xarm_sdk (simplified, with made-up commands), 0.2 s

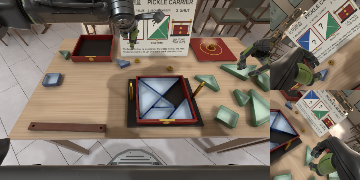R 369 -369 221, -1 0 -100, 92 38 -1, 18, tips 14 30 124, 23 63 126, 6 64 125, -10 40 66, -21 39 59. L 558 9 187, 10 -1 -99, -99 8 -10, 18, tips 15 -30 125, 24 -63 125, 6 -63 125, -10 -40 66, -21 -39 60. Base. Head 0 55. Camera 94 -2 499, 57 0 -82, 0 -100 0
right.set_servo_cartesian([369.3, -369.1, 220.6, -179.6, 0.0, 112.5])
right.set_gripper_position(162)
right.move_thumb(14.4, 30.2, 124.5)
right.move_index(23.1, 63.2, 125.7)
right.move_middle(6.1, 63.8, 125.4)
right.move_ring(-9.8, 40.4, 65.9)
right.move_little(-21.1, 38.8, 59.2)
left.set_servo_cartesian([558.5, 8.7, 187.2, -174.0, -0.1, -94.5])
left.set_gripper_position(162)
left.move_thumb(15.2, -30.0, 124.6)
left.move_index(23.6, -63.4, 125.1)
left.move_middle(6.2, -63.2, 125.3)
left.move_ring(-9.7, -40.0, 65.9)
left.move_little(-21.0, -38.7, 59.9)
base.move(0.0, 0.0, 0.0)
head.move(0.0, 55.0)

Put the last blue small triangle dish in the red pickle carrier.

right.set_servo_cartesian([369.4, -369.0, 220.4, -179.6, 0.0, 112.5])
right.move_thumb(14.4, 30.3, 124.5)
right.move_index(23.2, 63.3, 125.9)
right.move_middle(6.2, 63.7, 125.4)
right.move_ring(-9.9, 40.4, 66.0)
right.move_little(-20.7, 39.1, 58.3)
left.set_servo_cartesian([575.7, 28.8, 179.6, -171.1, 0.1, -80.2])
left.move_thumb(15.1, -30.1, 124.6)
left.move_index(23.9, -63.8, 125.1)
left.move_middle(6.1, -64.0, 125.3)
left.move_ring(-9.7, -40.0, 65.7)
left.move_little(-20.8, -38.6, 60.0)
base.move(-0.1, 0.2, 0.0)
